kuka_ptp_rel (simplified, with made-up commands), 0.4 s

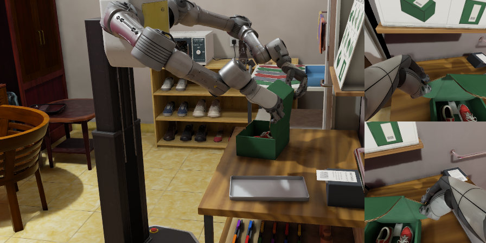R joints 64 58 -95 115 19 -41 139, 633 -102 196, 3 62 -78, 94 -28 -18, 0, tips 17 41 134, 25 55 134, 6 57 135, -11 58 132. L joints 44 64 -67 113 39 -38 102, 643 194 196, -2 -62 -78, -97 -19 17, 0, tips 17 -40 134, 24 -55 135, 6 -57 134, -11 -57 132. Torso joints 900. Base. Camera 1005 -1644 673, -41 86 -30, 91 42 -5

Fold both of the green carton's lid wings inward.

R: PTP_REL {A1 -0.87, A2 -2.50, A3 1.58, A4 4.56, A5 0.96, A6 -14.16, A7 11.39}
R: SET_thumb({thumb_x 0.1, thumb_y 1.0, thumb_z -0.3})
R: SET_index({index_x -0.3, index_y -1.3, index_z -0.2})
R: SET_middle({middle_x 0.1, middle_y -1.5, middle_z -0.9})
L: PTP_REL {A1 -3.59, A2 -2.65, A3 2.99, A4 5.53, A5 -9.20, A6 -14.60, A7 18.19}
L: SET_middle({middle_x 0.1, middle_y 1.0, middle_z -0.6})
